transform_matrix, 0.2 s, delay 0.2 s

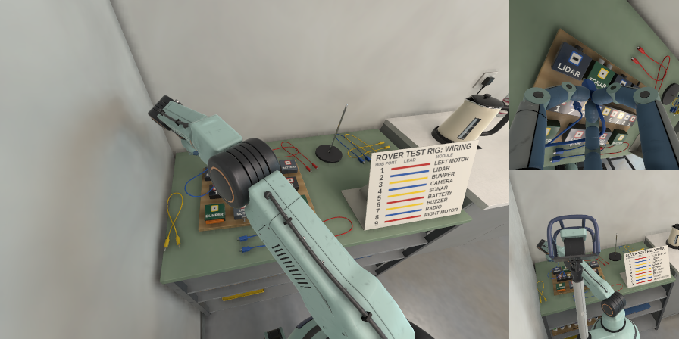R 656 271 1030, 29 -32 -90, -6 -95 32, 5, tips 0 -15 137, 8 2 133, -9 2 133. Base. Camera 49 196 1554, 67 -12 -73, -18 -98 0
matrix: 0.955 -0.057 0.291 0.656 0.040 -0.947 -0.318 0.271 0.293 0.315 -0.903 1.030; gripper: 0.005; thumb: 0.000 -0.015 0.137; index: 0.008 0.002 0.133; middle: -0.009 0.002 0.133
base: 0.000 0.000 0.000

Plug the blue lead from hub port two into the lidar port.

matrix: 0.946 -0.162 0.283 0.677 -0.056 -0.936 -0.349 0.268 0.321 0.314 -0.894 0.959; gripper: 0.000; thumb: 0.000 -0.013 0.137; index: 0.001 0.000 0.127; middle: -0.001 0.000 0.127
